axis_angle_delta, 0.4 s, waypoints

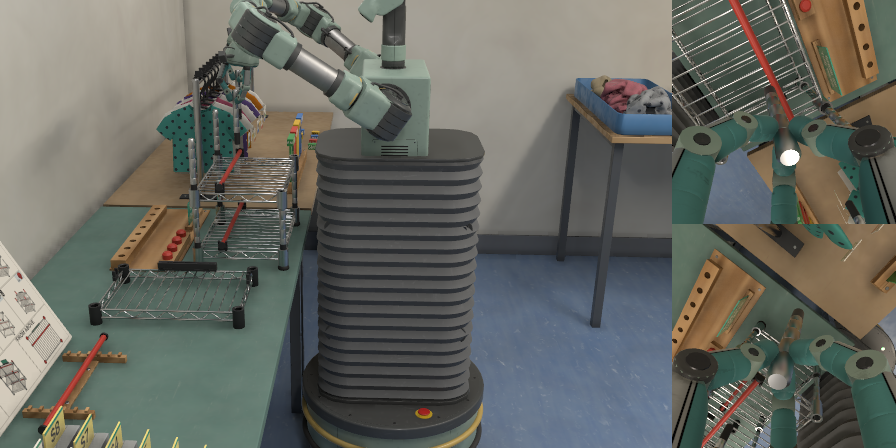R 478 -263 402, 18 2 -98, -98 -10 -18, 10, tips 0 -13 145, 11 6 145, -11 6 145. L 443 8 397, 18 2 -98, 98 10 18, 10, tips 0 13 145, 11 -7 145, -11 -6 145. Base. Camera 84 2161 850, 4 -94 -35, -100 -4 0

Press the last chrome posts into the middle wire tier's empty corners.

right position: -3.6 -2.1 -1.9; rotation: -0.03 0.63 0.78 1.3; gripper: 0.9; thumb: 0.0 1.8 -1.1; index: -2.5 -1.4 -1.9; middle: 2.5 -1.4 -1.9
left position: -3.5 -1.0 -1.3; rotation: -0.24 0.56 0.79 1.6; gripper: 0.9; thumb: 0.0 -2.0 -1.2; index: -2.5 1.4 -1.8; middle: 2.5 1.4 -1.8
base: 0.0 0.0 0.0
